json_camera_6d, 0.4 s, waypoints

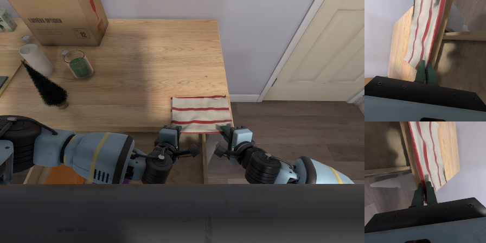R 149 33 629, -25 -42 87, 0 -90 -44, 8. L -13 31 630, 25 -44 87, 1 89 45, 4. Base. Head 0 58. Camera 1334, 0 -53 -85
{"right": {"position": [0.149, 0.033, 0.629], "rotation": [-0.969, 0.111, -0.221, -0.003, -0.898, -0.439], "gripper": 0.008}, "left": {"position": [-0.013, 0.031, 0.630], "rotation": [0.969, 0.104, -0.226, 0.008, 0.894, 0.448], "gripper": 0.004}, "base": [0.000, 0.000, 0.000], "head": [-0.001, 1.018]}

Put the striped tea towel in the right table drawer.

{"right": {"position": [0.148, 0.033, 0.629], "rotation": [-0.968, 0.109, -0.224, -0.001, -0.901, -0.433], "gripper": 0.009}, "left": {"position": [-0.014, 0.030, 0.629], "rotation": [0.968, 0.104, -0.227, 0.009, 0.895, 0.446], "gripper": 0.000}, "base": [0.000, 0.000, 0.000], "head": [-0.001, 1.018]}
